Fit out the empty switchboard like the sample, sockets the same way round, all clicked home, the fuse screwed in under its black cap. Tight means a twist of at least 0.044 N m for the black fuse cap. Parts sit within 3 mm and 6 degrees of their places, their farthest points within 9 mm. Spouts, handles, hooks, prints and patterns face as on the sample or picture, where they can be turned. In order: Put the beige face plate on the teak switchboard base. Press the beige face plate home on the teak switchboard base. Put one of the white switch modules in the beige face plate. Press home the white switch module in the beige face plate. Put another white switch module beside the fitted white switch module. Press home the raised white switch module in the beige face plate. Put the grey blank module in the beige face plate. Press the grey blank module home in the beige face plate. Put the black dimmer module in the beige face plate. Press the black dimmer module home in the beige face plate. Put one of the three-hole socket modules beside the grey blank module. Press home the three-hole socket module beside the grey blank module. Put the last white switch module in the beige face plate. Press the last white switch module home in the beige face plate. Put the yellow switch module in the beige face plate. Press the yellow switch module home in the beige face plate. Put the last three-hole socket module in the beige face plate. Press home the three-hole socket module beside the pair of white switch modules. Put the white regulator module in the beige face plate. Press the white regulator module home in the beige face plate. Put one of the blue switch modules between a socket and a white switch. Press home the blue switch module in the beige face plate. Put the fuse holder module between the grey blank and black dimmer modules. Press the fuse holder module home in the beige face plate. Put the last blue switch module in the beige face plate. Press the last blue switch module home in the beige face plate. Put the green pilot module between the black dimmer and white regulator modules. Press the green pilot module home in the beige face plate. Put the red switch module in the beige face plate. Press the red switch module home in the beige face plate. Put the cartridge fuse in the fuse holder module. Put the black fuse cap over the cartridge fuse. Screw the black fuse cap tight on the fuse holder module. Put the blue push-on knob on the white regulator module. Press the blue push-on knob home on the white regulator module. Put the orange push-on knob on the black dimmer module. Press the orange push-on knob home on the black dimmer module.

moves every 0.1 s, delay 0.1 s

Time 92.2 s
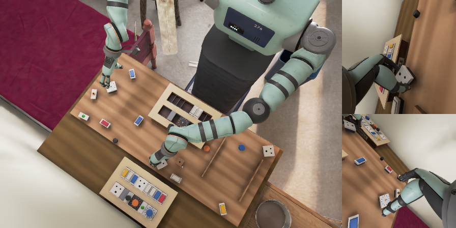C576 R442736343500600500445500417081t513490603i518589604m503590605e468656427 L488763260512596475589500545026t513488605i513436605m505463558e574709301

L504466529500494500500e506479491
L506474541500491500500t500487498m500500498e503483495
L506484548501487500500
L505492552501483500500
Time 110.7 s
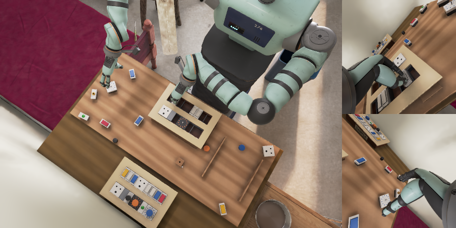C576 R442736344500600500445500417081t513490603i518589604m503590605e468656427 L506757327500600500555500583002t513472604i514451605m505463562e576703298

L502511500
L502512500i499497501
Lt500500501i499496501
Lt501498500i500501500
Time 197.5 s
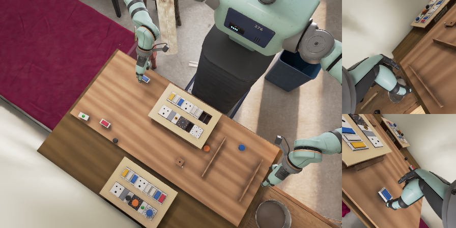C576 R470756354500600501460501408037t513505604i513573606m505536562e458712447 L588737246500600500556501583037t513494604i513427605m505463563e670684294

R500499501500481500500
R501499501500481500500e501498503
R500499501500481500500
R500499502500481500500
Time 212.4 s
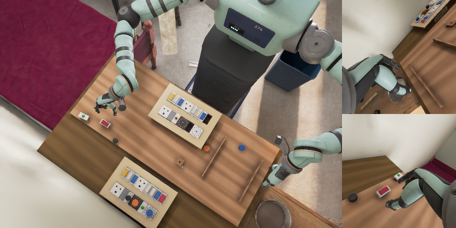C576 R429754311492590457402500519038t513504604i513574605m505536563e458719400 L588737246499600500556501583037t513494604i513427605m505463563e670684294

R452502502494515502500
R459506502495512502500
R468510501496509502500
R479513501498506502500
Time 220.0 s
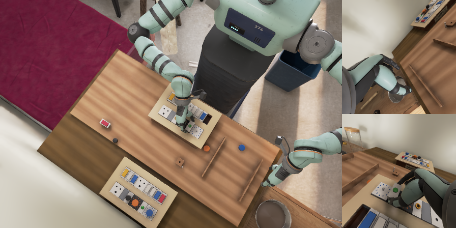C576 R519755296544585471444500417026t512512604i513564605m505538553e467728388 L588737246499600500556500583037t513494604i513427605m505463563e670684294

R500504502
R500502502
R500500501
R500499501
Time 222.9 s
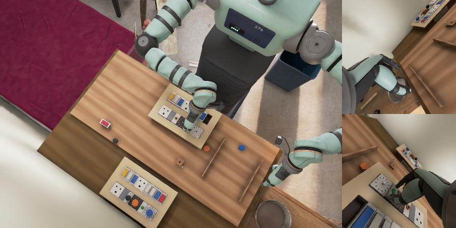C576 R520755296500600500445500417011t513522604i513555605m505537562e477714367 L588737246499600500556500583037t513494604i513427605m505463563e670684294

R500502501
R500504501
R500506502
R499508502
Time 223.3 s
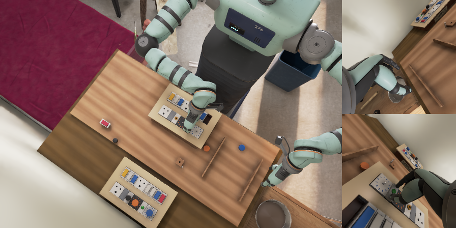C576 R520757296500600500445500417011t513522604i513556606m505536563e477715367 L588737246499600500556501583037t513494604i513427605m505463563e670684294

R499509501
R500510501
R500513502i500501500
Rm500500499
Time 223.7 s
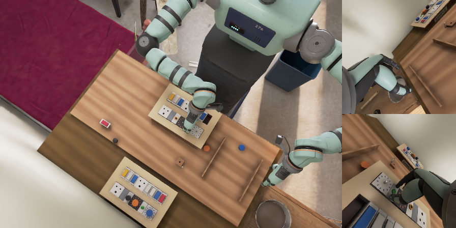C576 R520758296500600499444499417011t513522604i513556605m505536563e477716367 L588736246499600500556501583037t513494604i513427605m505463563e670684294

R499513501
Ri500499500
Rt501505499i501495499m500500499
R499511501t501507499i501493499m500500498
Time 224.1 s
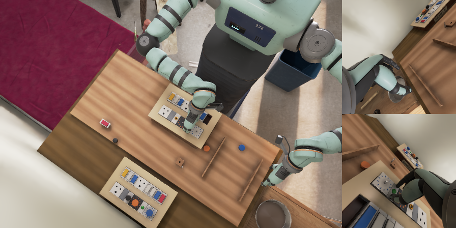C576 R520758296500600499444499417012t512522604i513556605m505537562e477716367 L588737246499600500556501583037t513494604i513427605m505463563e669684294

R499500501t501501500i501499500m500500499
R498488502500502500500t500491501i500510501
R494483502498506499500t500481501i500518501m500500502
R490485504497510498500t500483500
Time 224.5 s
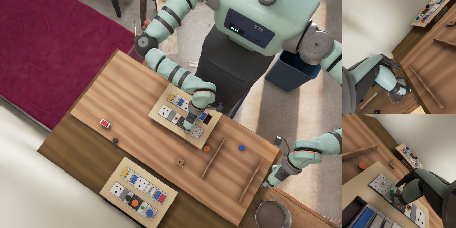C576 R519756296501600499442500418017t513519605i513561606m505537561e477715367 L588737245500600500556500583037t513494604i513427605m505463563e669685294

R485492505497514497500i500509499m500500501
R479496504497517497500
R472499503497518497500t500498500
R466499504496519497500
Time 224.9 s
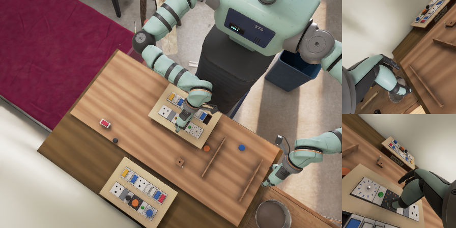C576 R511753297504600494426499433037t513506604i513573605m505537562e474713369 L588736246499600500556501583037t513494604i513427605m505463563e670684294

R461499505496519497500
R456499505496518497500
R452498505496518498500
R449499506495518499500
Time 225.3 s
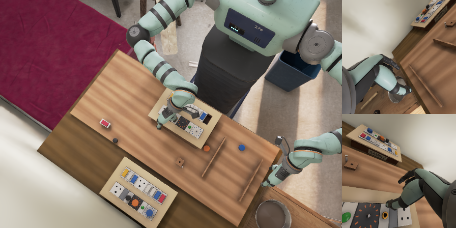C576 R493753298506599486410500457038t513505604i513574605m505537562e469712375 L588737246499600500556501583037t513494604i513427605m505463563e670684294

R448499506495518499500
R447499506495519499500
R448499506495519499500
R448499505495518500500
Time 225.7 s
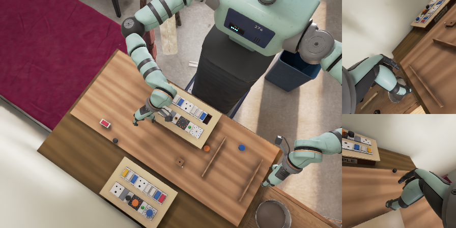C576 R470753300503597478401500484038t513505604i513574605m505537562e464712382 L588737246499600500556501583037t513494604i513427605m505463563e670684294

R449499505495518500500
R451499506495518500500
R456499505495518501500
R460499504495519502500
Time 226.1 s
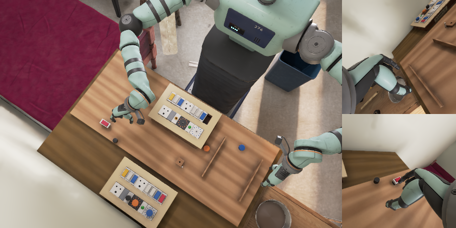C576 R447753301497596471401501512038t513505604i513574605m505537562e462712386 L588737246499600500556501583037t513494604i513427605m505463563e670684294

R466500504495519502500e504497492
R473502503495518502500
R479507503496517502500
R484511503496516502500
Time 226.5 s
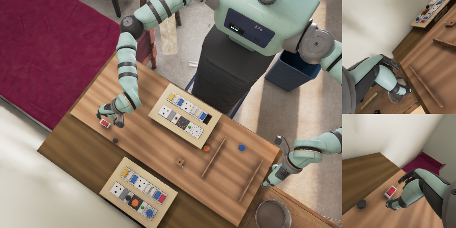C576 R432754302486593466408500539038t513505604i513574605m505537562e463711384 L588737246499600500556501583037t513494604i513427605m505463563e670684294

R489513502497512502500
R494513501498507502500
R497510502499504501500
R500506502
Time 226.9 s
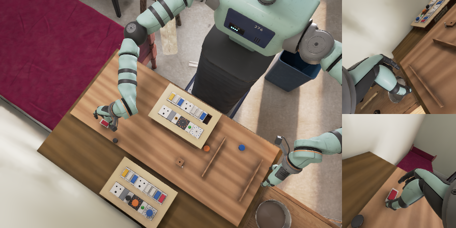C576 R428761303479592466415500553038t513505604i513574605m505537562e466714379 L588737246500600500556500583037t513494604i513427605m505463563e670684294

hold
hold
hold
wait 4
R501503501
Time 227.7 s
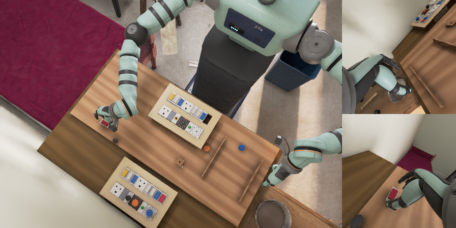C576 R428762303478592466416500554038t513505604i513574605m505537562e467715379 L588737246499600500556500583037t513494604i513427605m505463563e670684294

R501508501
R500509502
R500509502t500503500i500496500
R501506501t500505500i500494500
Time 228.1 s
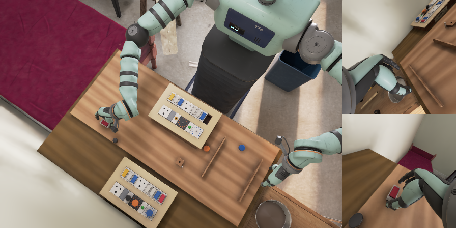C576 R428766303478592466416500554038t513505604i513574605m505537562e468716379 L588737246499600500556500583037t513494604i513427605m505463563e670684294

R501503501t500505500i500494500
R500502502t500504500i500494500
Rt500504500i500495500
Rt500504500i500495500
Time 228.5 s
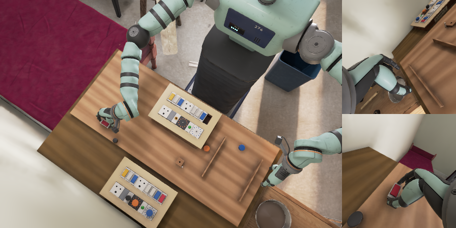C576 R428768303478592466416500554029t513510604i513566605m505537562e468717378 L588737246499600500556500583037t513494604i513427605m505463563e670684294

Rt500501500i500499500
Rt500506500i500495500m500500499
Rt501510499i501490499m500500497
Rt501512498i501488498
R500498501t501514498i501487498m500500497
R500492501m500500497
R501485502500499500500i501487498
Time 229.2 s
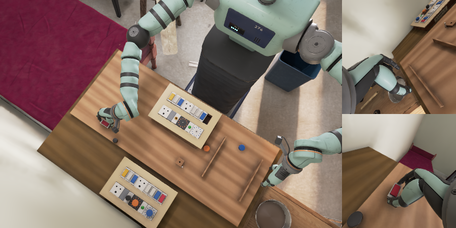C576 R428768303478592466416500554026t513512604i513564605m505537559e468717378 L588737246499600500556500583037t513494604i513427605m505463563e670684294

R504473502500497501500m500500497
R509463502499495500500
R517464503499490500500e488485512
R526471503500485500500m500500498
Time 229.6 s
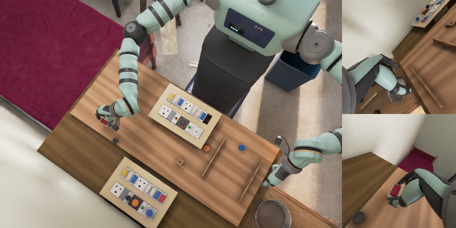C576 R430757303480591464413500550026t513512604i513564605m505537556e465714381 L588737246499600500556500583037t513494604i513427605m505463563e670684294

R535482503501483500500
R543492502501482499500
R549497502500481499500t500513498m500501498
R552498502500480499500
